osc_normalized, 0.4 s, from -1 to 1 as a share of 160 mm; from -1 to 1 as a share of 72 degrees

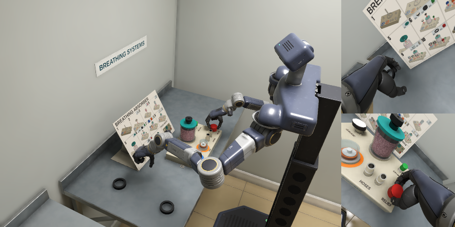R 395 -185 902, 0 1 -100, 99 16 0, 36, tips 15 21 124, 24 72 125, 6 73 125, -10 42 56, -22 42 51. L 596 319 928, 0 0 -100, -100 0 0, 53, tips 15 -12 124, 23 -80 125, 6 -81 126, -10 -40 66, -21 -39 60. Base. Camera 50 1197 1928, 35 -75 -56, -90 -44 3

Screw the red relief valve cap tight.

[0.012, 0.000, 0.011, -0.001, -0.008, -0.522, 0.55, 0.000, 0.000, 0.000, 0.000, 0.000, 0.000, 0.000, 0.000, 0.000, -0.006, 0.011, -0.003, 0.000, 0.000, 0.000, 0.000, 0.000, 0.000, 0.000, 0.000, 0.000, -0.11, 0.000, 0.000, 0.000, 0.000, 0.000, 0.000, 0.000, 0.000, 0.000, 0.000, 0.000, 0.000, 0.000, 0.000, 0.000, 0.000, 0.000, 0.000]
